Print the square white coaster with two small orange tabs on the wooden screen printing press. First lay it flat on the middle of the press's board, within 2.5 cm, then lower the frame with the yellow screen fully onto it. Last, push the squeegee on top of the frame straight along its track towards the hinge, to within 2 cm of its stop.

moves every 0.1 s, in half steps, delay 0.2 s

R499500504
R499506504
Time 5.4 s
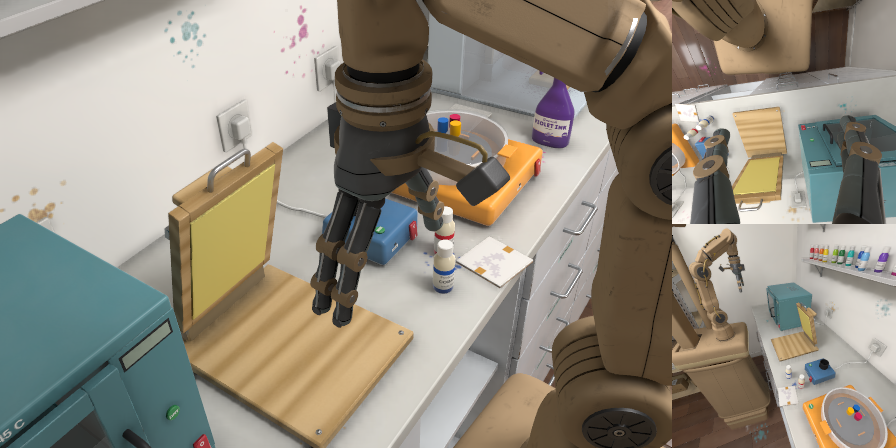C537 R506576341500600500435500424106t500437622i510562623m490562623e549549334

R500520503e500518500
R500534503e500536500
R500546503e503542500
R499546504e503540500
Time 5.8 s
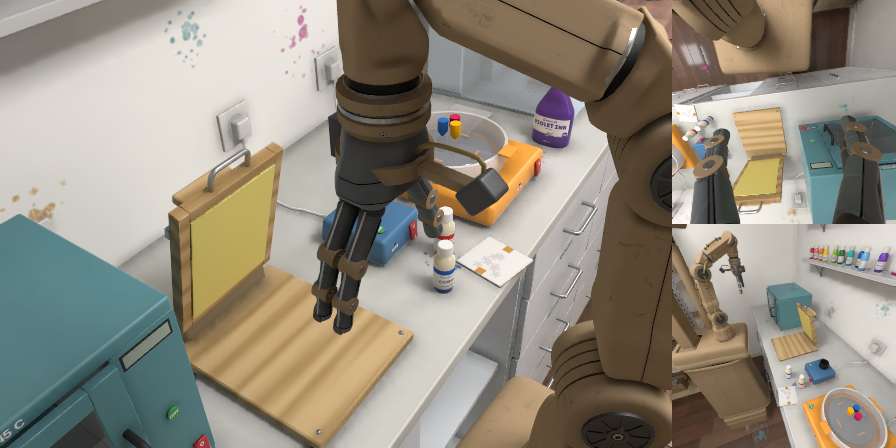C537 R506581341500600500435500424106t500437622i510562623m490562623e550553334

R499538504e497540500
R500524503e494534501
hold
R499500504
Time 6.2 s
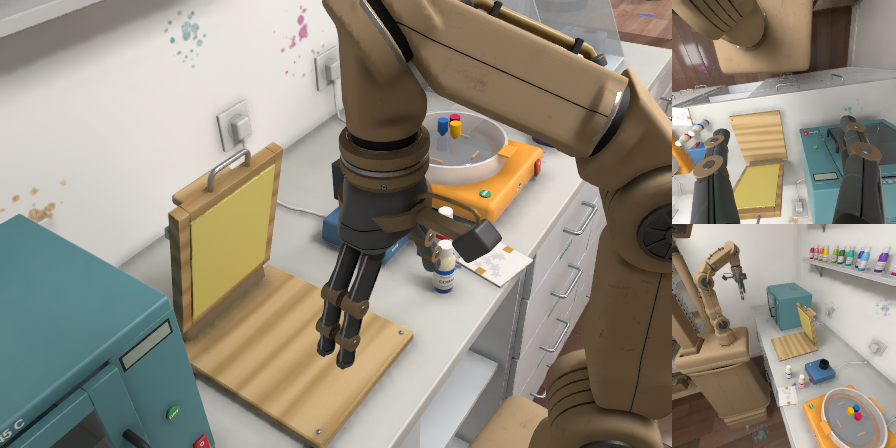C537 R506589341500600500435500424106t500437622i510562623m490562623e550561334

hold
hold
hold
R505506514499508502500t500505500i500495500m500495500
R510512524499518502500t500510500i500490500m500490500
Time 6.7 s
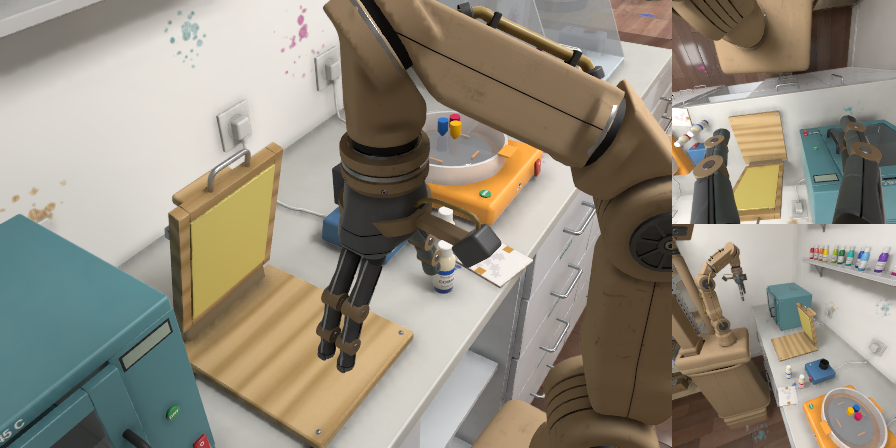C537 R505589341500600500435500424106t500437622i510562623m490562623e549561334

R514516535496526502500t500511500i500489500m500489500
R518520543495532504500t500507501i500499500m500499500
R520522547498534503500t500510502i500493502m500493502
R520522547498534503500t500499499i500497499m500497499
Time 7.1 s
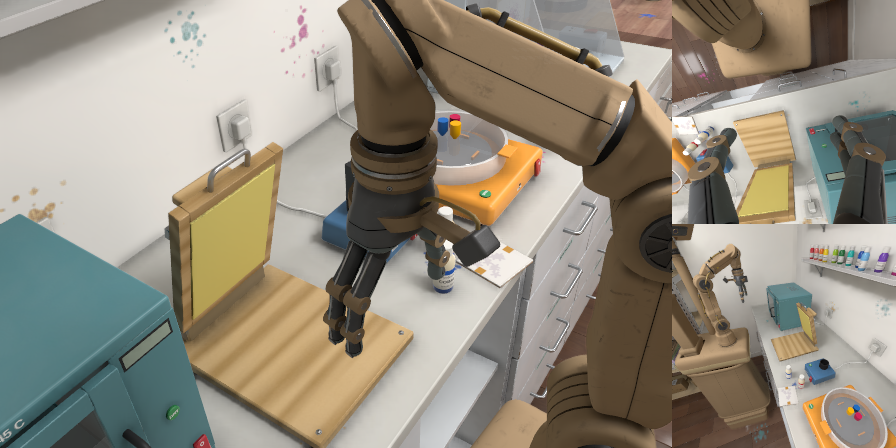C537 R508592346498600498424497435091t500447623i510552624m490552624e553562333

R520524547496536502500t500499499i500498499m500498499
R520524547496536502500t500499499i500499499m500499499
R522522548496536502500t500508501i500495501m500495501
R522522548496536502500t500519500i500486501m500486501
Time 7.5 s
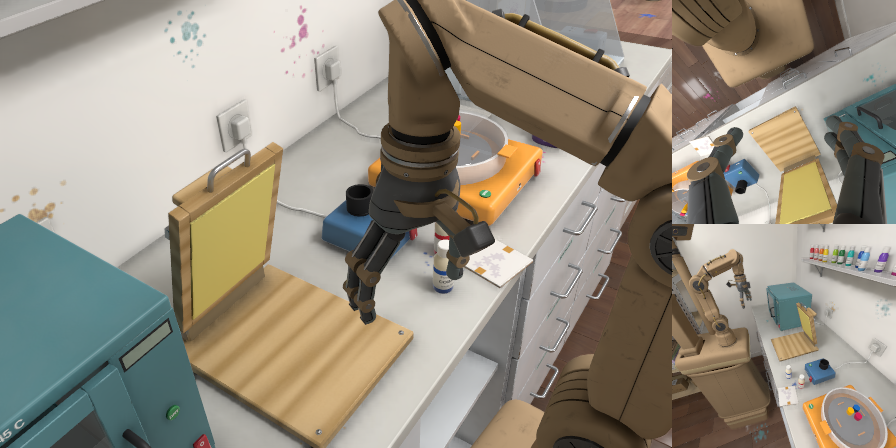C537 R512597356495600496409493458087t500449623i510550623m490550623e555562330

R520522547494534501500t500501500i500499500m500499500
R520522547494534501500t500494499i500504499m500504499
R519524548494536501500
R520524547494536501500t500495499
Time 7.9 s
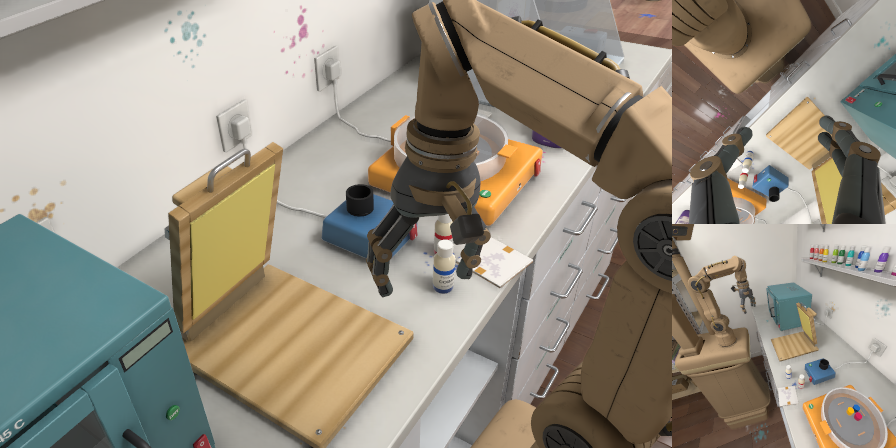C537 R517602366491599493402490484071t500458624i510543624m490543624e553562331

R520522547494534501500
R520522547494534501500
R520524547494536498500
R520524547494536498500
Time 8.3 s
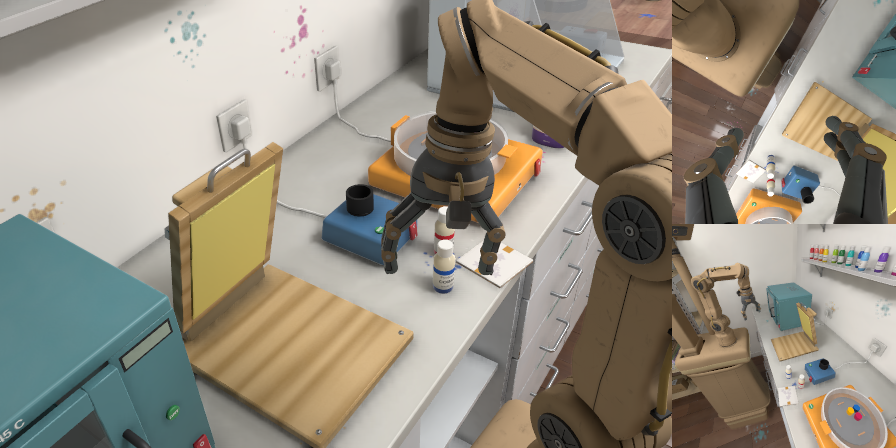C537 R521607375488599491401489512083t500451623i510548623m490548623e550561335

R520522547493534500500
R520522547493534500500
R520524547493534500500
R520524547493534500500
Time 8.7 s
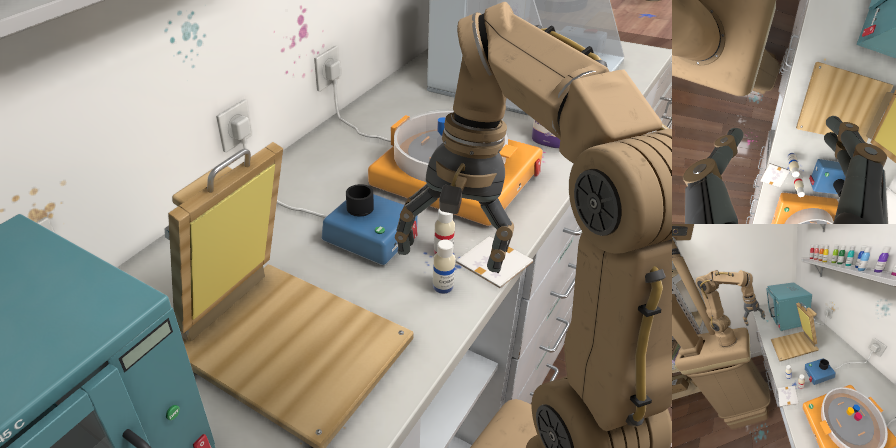C537 R526612385486598488408491538084t500451622i510548623m490548623e548562342

R520524547491534499500
R519522546491536499500
R520522547496536499500
R520524547500534497500
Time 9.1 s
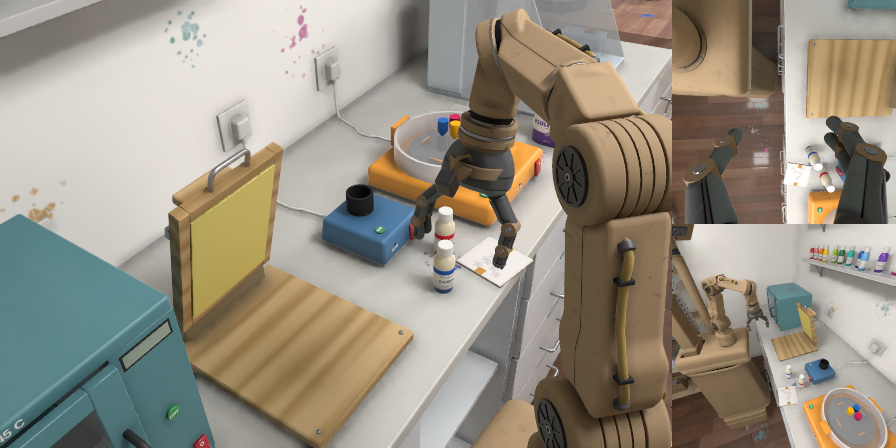C537 R530617395482597485421495561084t500451622i510548623m490548623e548565352

R522526548502534497500
R522526548504536498500
R522524548504536501500
R522524551504536501500
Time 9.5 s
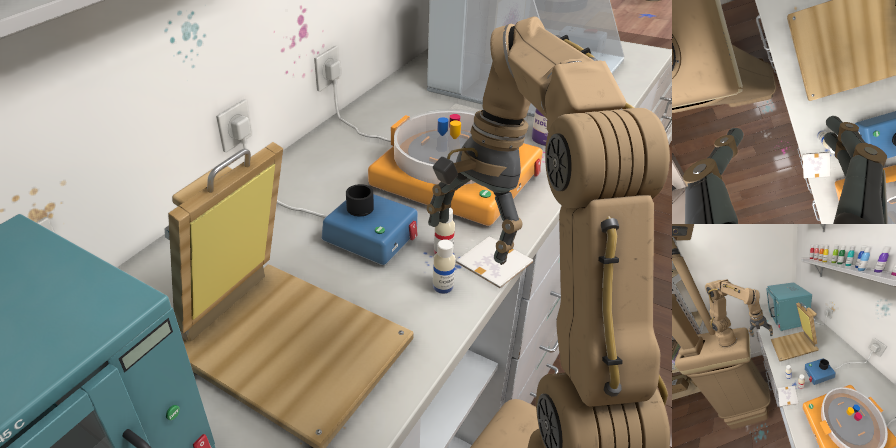C537 R535623405480597490441496580084t500451622i510548623m490548623e550567359

R522526551504536501500
R521526550504536501500
R522524548504536501500
R522524548503536502500
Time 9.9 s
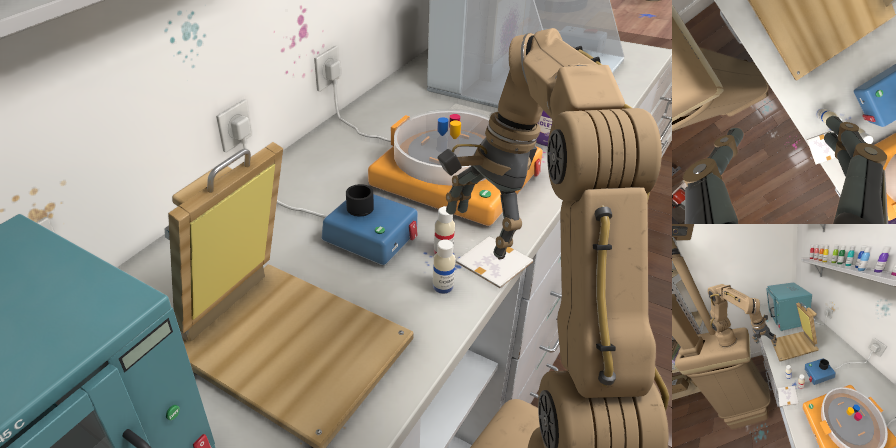C537 R540628416477597498465494594084t500451622i510548623m490548623e552571365

R522526548505534504500
R521526550504534505500
R521524550504536505500
R522524548504536505500
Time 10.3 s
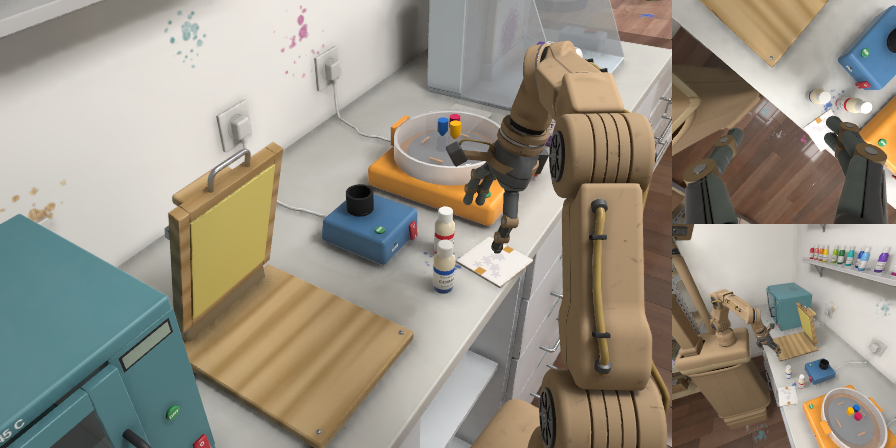C537 R545634426475597506491491599084t500451622i510548623m490548623e554576371

R522526548503536507500
R522526548503534507500
R522526548503534507500
R521524550501536508500
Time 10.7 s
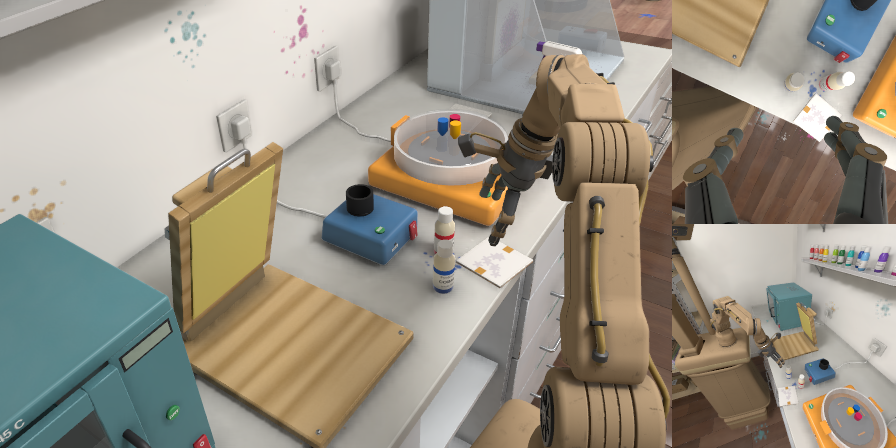C537 R550639437473595514519491598084t500451622i510549623m490548623e558582377

R520524544501536508500
R516524536503534510500
R512522531503534510500
R512526528502532511500
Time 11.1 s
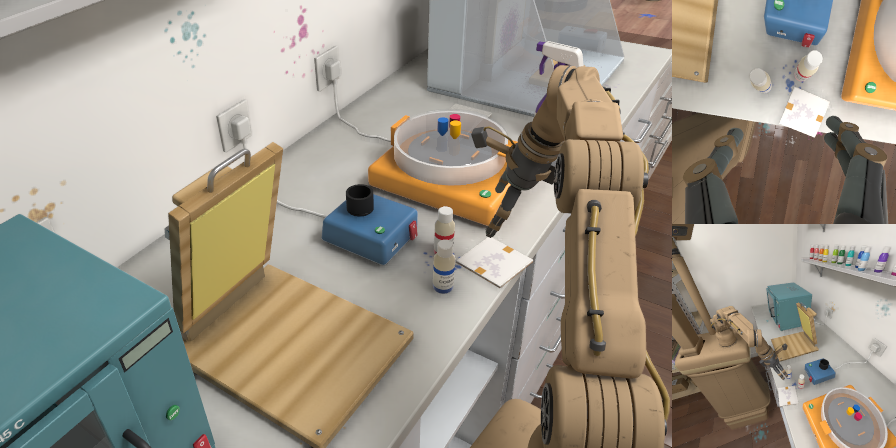C537 R555645447472593522545492589084t500451622i510549623m490548623e560590383

R513548537501526508500
R516572546500522503500
R511586543503520500500
R505588531503518500500
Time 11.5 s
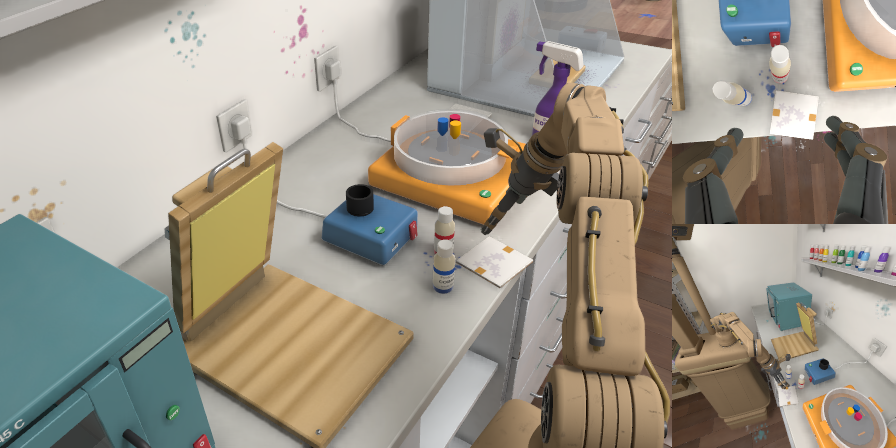C537 R558654454471591529564496577084t500451622i510549623m490548623e562601387

R500574520503514500500
R498552513501510498500
R498526506
R500508503
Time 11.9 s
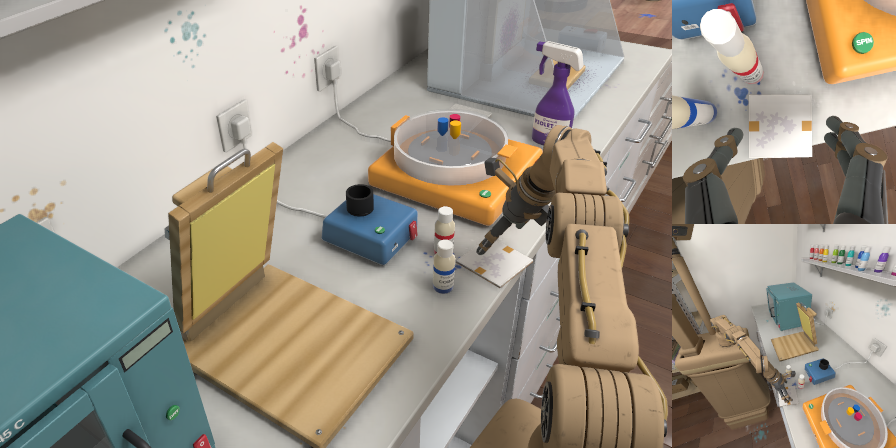C537 R559671460475591533573495568084t500451622i510549623m490549623e562613390

hold
hold
hold
R495512496498502499500
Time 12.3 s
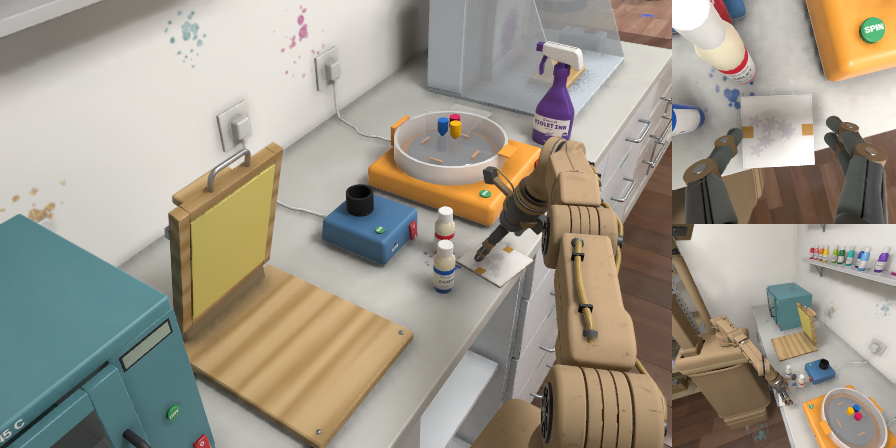C537 R559673461476591534574495567084t500451622i510549623m490549623e562615390

R492524494497502498500
R494526495497502498500
R497524498
R497518500
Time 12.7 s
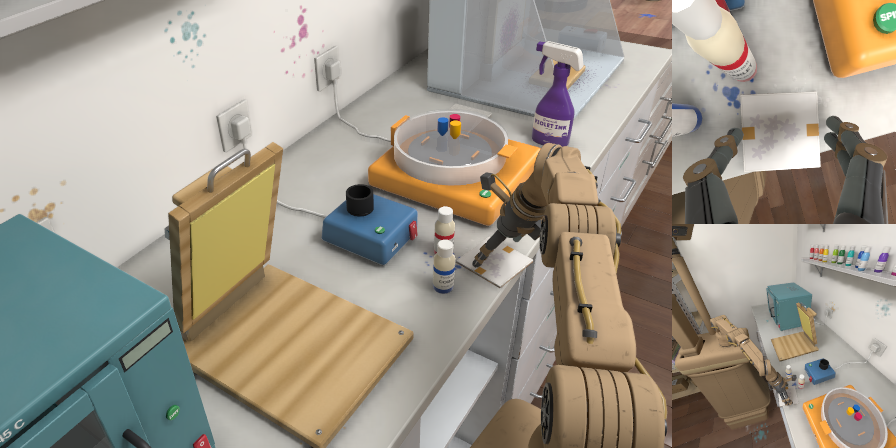C537 R558677460478592532575495566084t500451622i510549623m490549623e561615390

R499514502
hold
hold
hold
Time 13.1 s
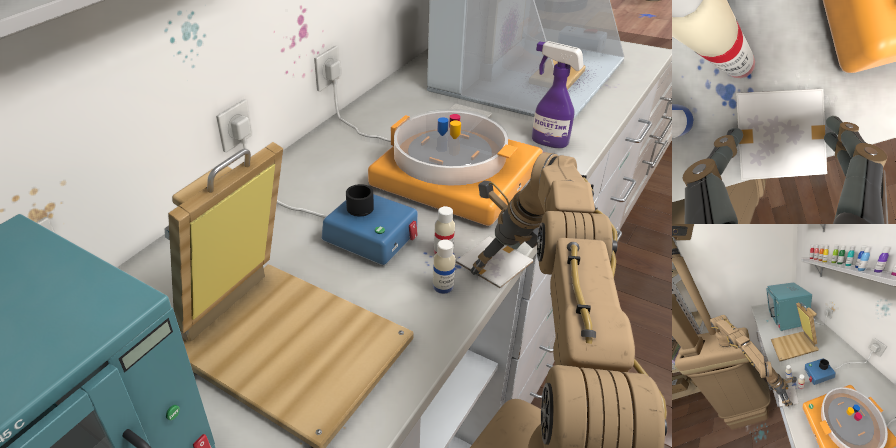C537 R558679460477592532575495566084t500450622i510549623m490549623e561617390

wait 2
Rt500506500i500495500m500495500
Ri500490500m500490500
Ri500495500m500495500
Ri500495500m500495500
Ri500497500m500494500
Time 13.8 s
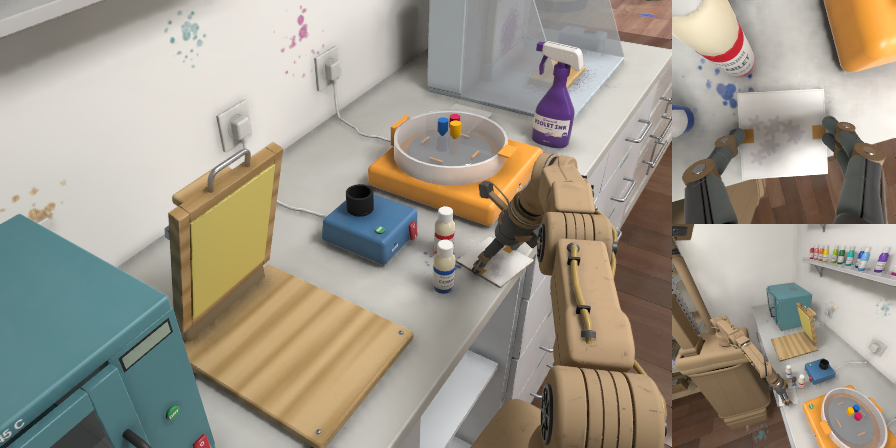C537 R558679460477592532575495566075t500453622i510542623m490544623e561617390

Rt500503500
Rt500505500m500499500
Rt500506500
Rt500503501
Rt500507501i500495500m500494501
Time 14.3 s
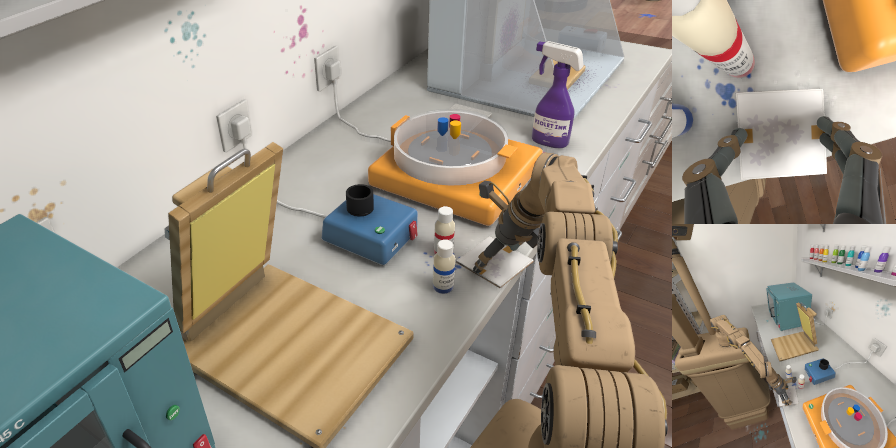C537 R558680460478592532575495566072t500456622i510539623m490544623e561617390

Rt500513500i500490499m500488500
Rt500519499i500487499m500484500
Rt500518499
Rt500515499i500496500m500485500
Rt500511500i500502501m500487501
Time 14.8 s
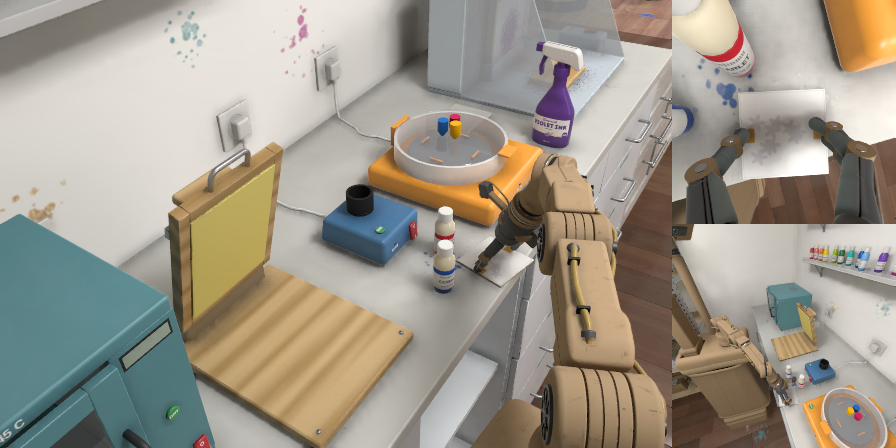C537 R558680460477592532575495566065t500458622i510528622m490546623e561617390

Rt500507500i500506500m500489500
Rt500504500i500507500m500491500
Rt500508500i500505500m500488501
R499504502t500513499
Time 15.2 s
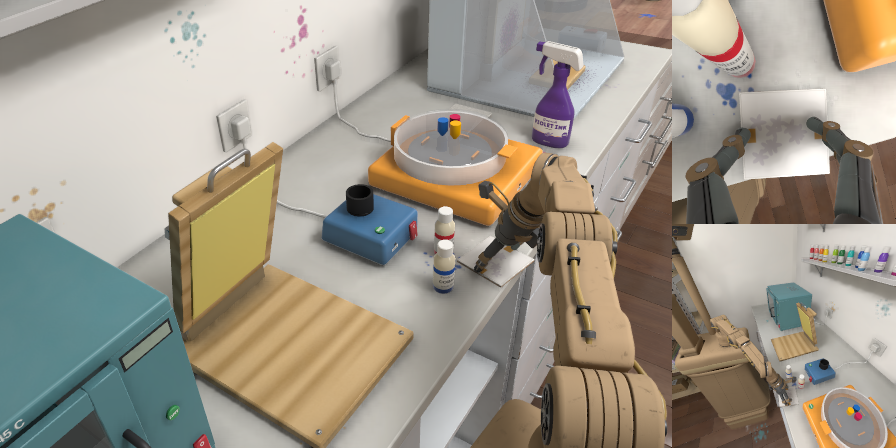C537 R558680460478592532575495566066t500458622i510531623m490546623e561617390

Rt500517499
hold
Rt500517498
Rt500517498
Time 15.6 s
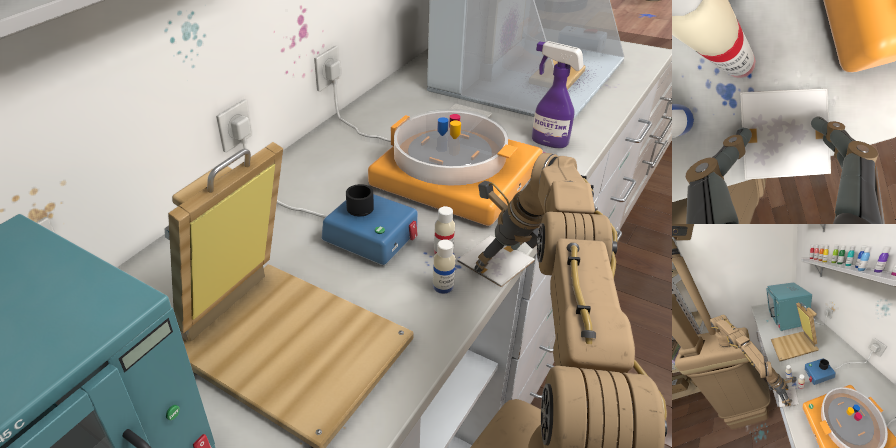C537 R558680460478592532575495566066t500460622i510534623m490548623e561617390

hold
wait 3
R500498503
R500492503
R499486502
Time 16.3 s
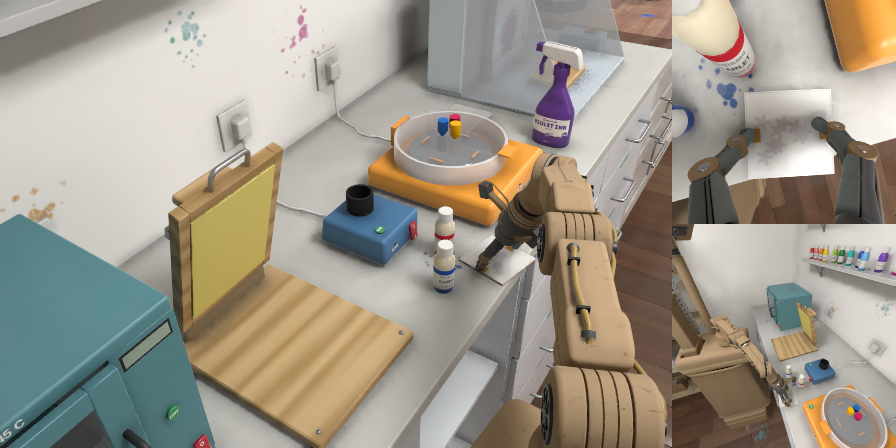C537 R558680460477592532575495566065t500463622i510534623m490551623e561617390

R499478502
R499472502
R500470500
R500480500
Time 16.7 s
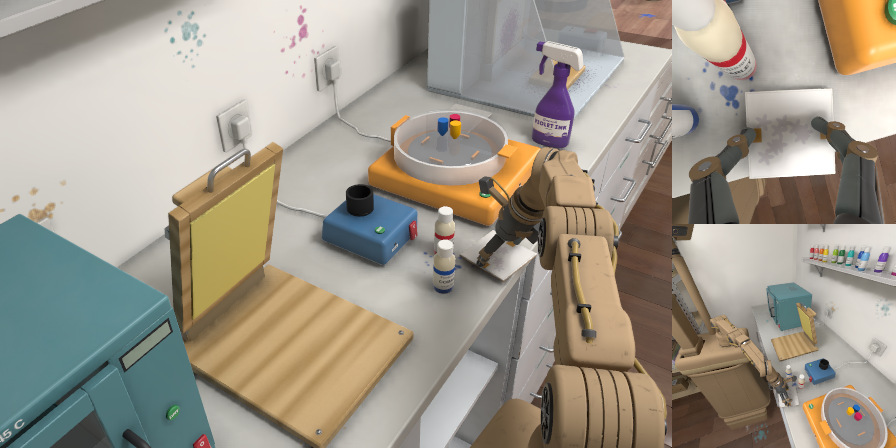C537 R558676460478592532575495566065t500464622i510534623m490551623e561614390

hold
hold
hold
hold
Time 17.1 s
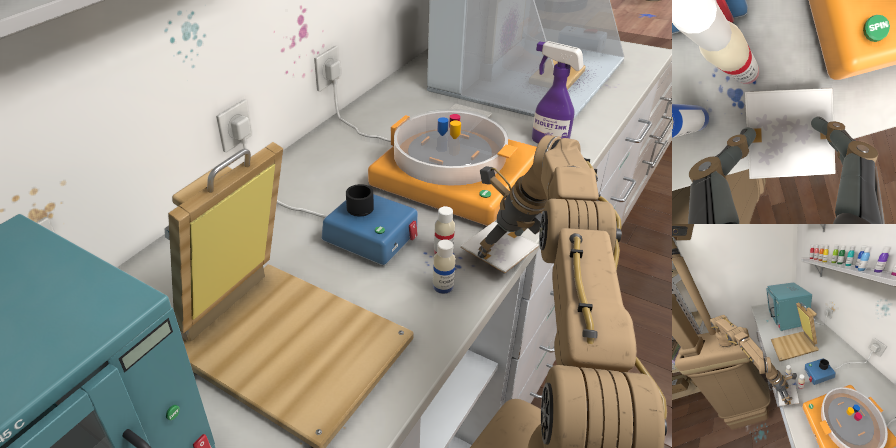C537 R558673460478592532575495566065t500464622i510534623m490552623e561612390

R495478496
R491456491
R485434487
R475418480
R455424470500498500500
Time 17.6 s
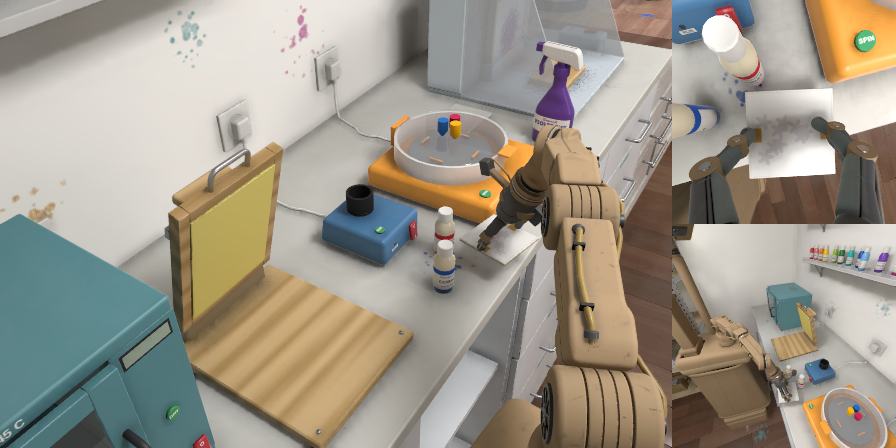C537 R557664458478592532575495566064t500464622i510534623m490552623e560603388

R435440463499494502500
R420466460497492500500
R410488457497492500500
R406498456499492502500
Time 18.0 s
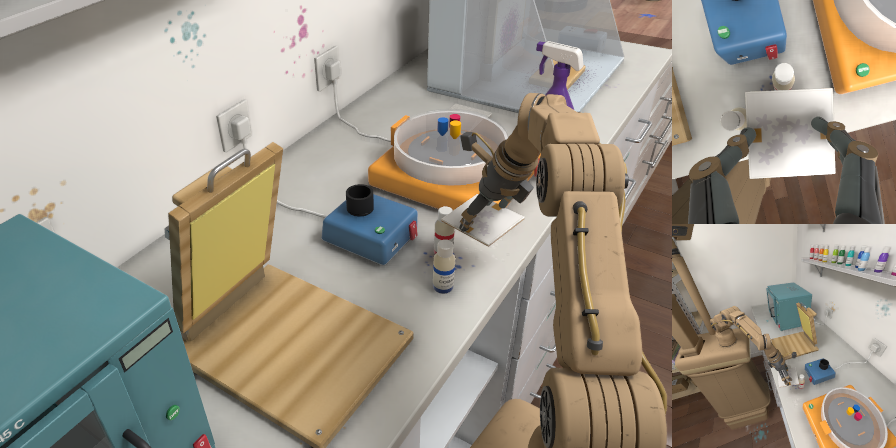C537 R544651451477592531573495569064t500464622i510534623m490552623e554587381

R406500456499492502500
R407504458499492502500
R407508458499492502500
R407512458499492502500
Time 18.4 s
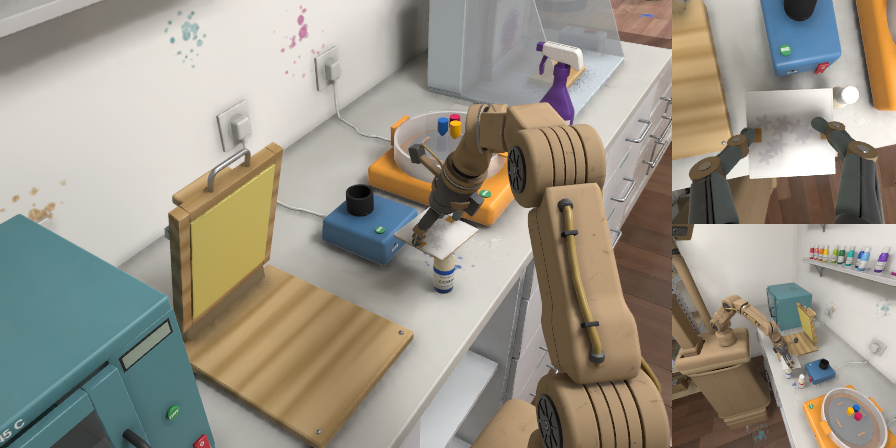C537 R523650441475592530569495573064t500464622i510534623m490552623e545579375

R407518458500492500500
R410524457499492502500
R413528457499494502500
R414534458499494502500
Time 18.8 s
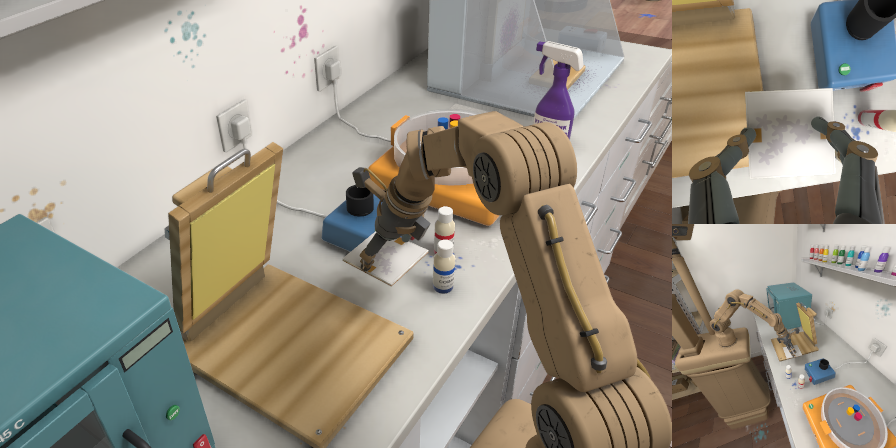C537 R503654431473592528564495576064t500464622i510534623m490552623e536578371

R414538458499494502500
R414538458499494502500
R416538459499494502500
R425536463
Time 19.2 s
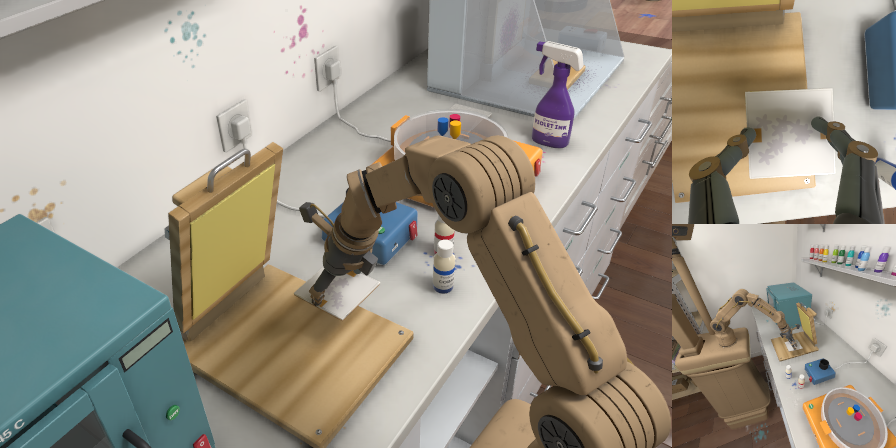C537 R484662421472592527561495579064t500464622i510534623m490552623e526581369

R438534470499496502500
R461540482
R483542493
R496534499
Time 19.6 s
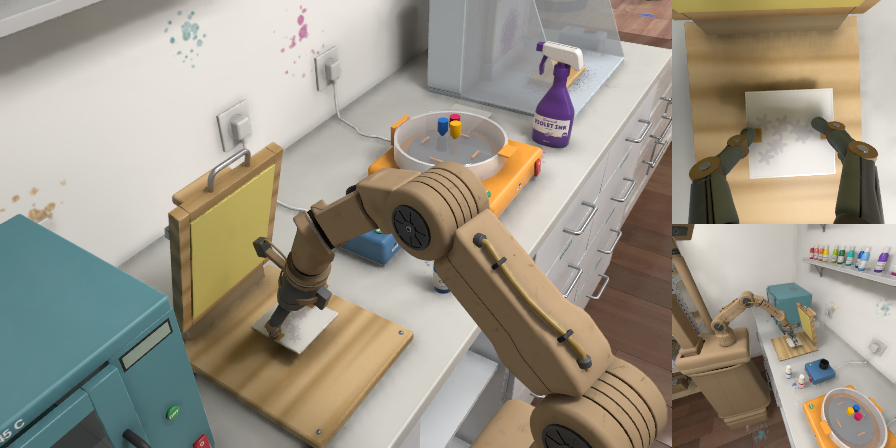C537 R471670414472592526559496581064t500464622i510534623m490552623e517587369

R500522503
R502512501
R502504501
hold
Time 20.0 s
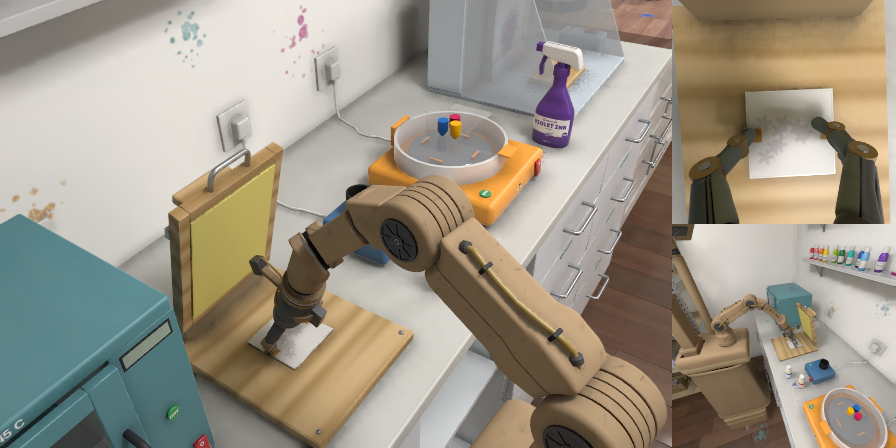C537 R470675414471592526559496581064t500464622i510534623m490552623e516590370

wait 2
Rt500499500m500491501
Rt500501500m500501500
Rt500499500i500501500
Rt500499500i500502500m500503500
R502502501t500497500i500503500m500503500
R502500501t500496500i500504500m500504500
R500492503t500485500i500513500m500509500
R500484503t500482500i500516500m500508501
